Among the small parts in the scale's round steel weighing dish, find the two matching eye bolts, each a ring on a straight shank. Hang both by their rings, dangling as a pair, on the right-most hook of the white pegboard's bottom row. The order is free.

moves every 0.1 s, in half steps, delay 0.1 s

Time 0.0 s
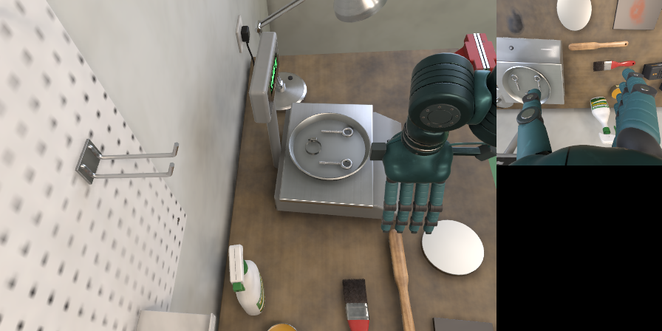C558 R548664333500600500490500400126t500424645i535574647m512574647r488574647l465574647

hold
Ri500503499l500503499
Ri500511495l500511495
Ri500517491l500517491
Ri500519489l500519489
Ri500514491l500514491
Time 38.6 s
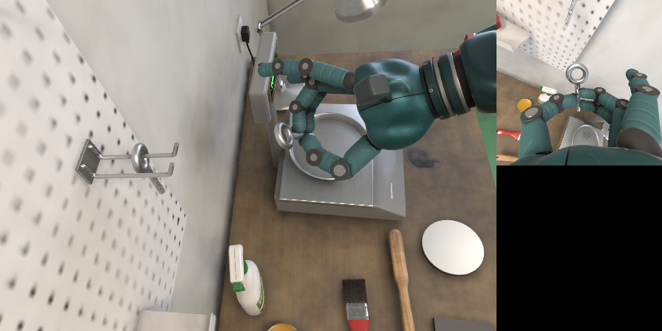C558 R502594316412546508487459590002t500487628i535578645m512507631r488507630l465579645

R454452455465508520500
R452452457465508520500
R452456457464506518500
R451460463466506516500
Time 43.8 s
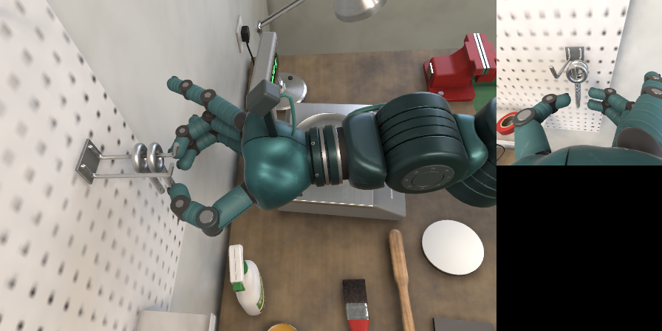C558 R469589302400509500500500600028t500476629i535600631m512523631r488522630l465600631

Ri500503498r500501500
Rt500499500
R504500499
R512500500
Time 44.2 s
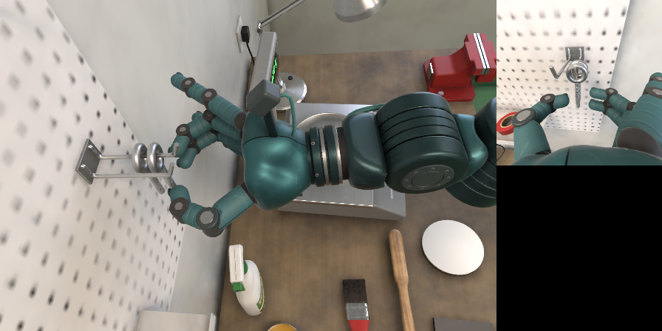C558 R469589302400509500500500600030t500475628i535603629m512523631r488522630l465602629

R526500500
R543502501
R563506500
R583510501
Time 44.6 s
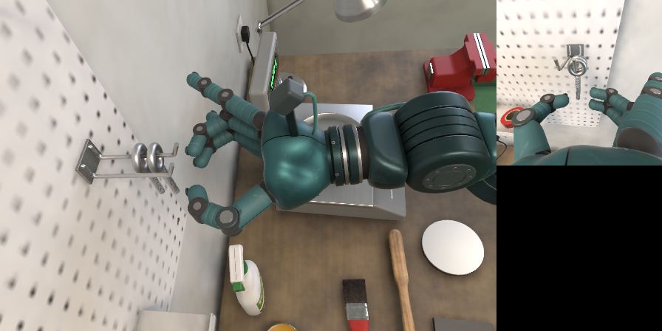C558 R477590302400509500500500600030t500475628i535603629m512523631r488523630l465602629

R595516499
R597522500
R587524500
R573522500
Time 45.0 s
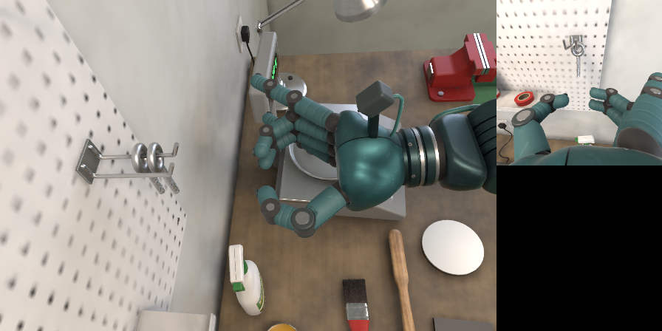C558 R496593302400508500500500600030t500475628i535603629m512523631r488523630l465602629

R553520500
R535514500
R518508499
hold
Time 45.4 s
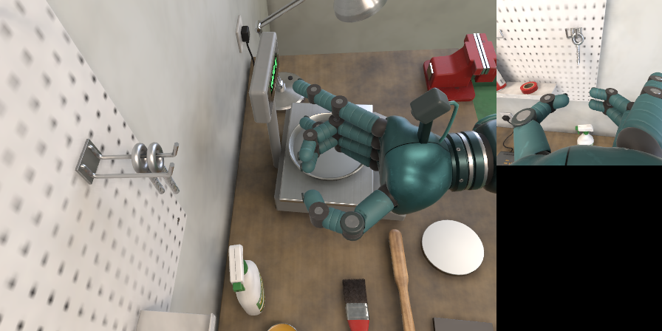C558 R504596302400509500500500600030t500475628i535603629m512523631r488523630l465602629

hold
hold
hold
hold
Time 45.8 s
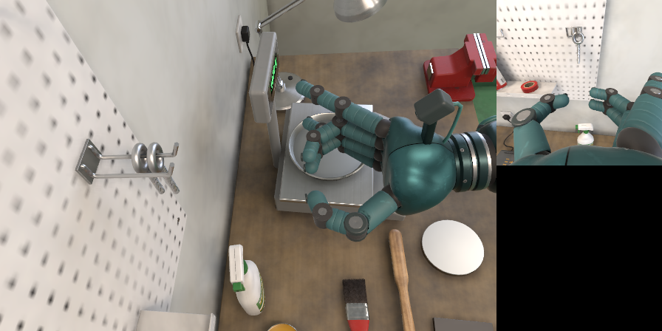C558 R504596302400509500500500600030t500475628i535603629m512523631r488523630l465602629

hold
hold
hold
hold
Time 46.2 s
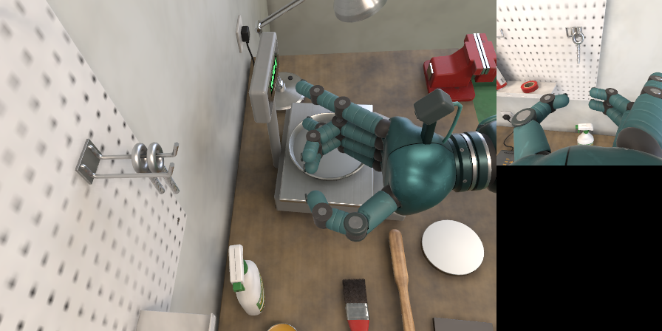C558 R504596302400509500500500600030t500475628i535603629m512523631r488523630l465602629

hold
hold
hold
hold
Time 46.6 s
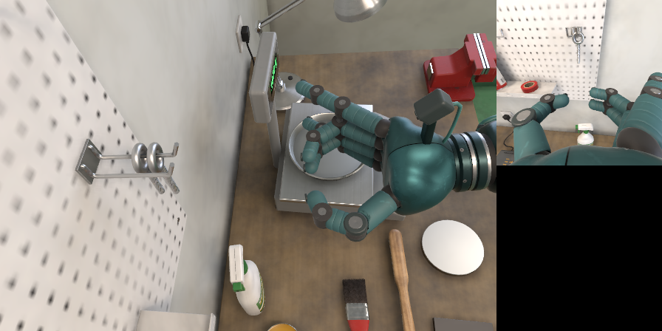C558 R504596302400509500500500600030t500475628i535603629m512523631r488523630l465602629

hold
hold
hold
hold
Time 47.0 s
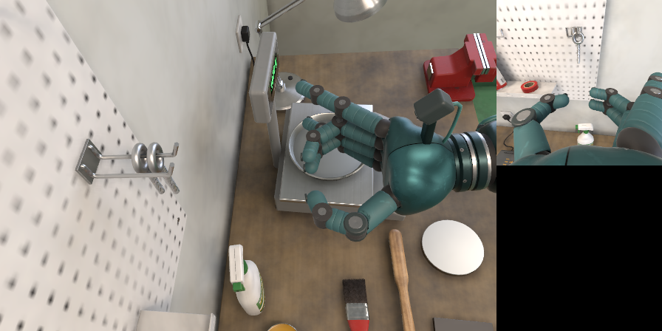C558 R504596302400509500500500600030t500475628i535603629m512523631r488523630l465602629

done
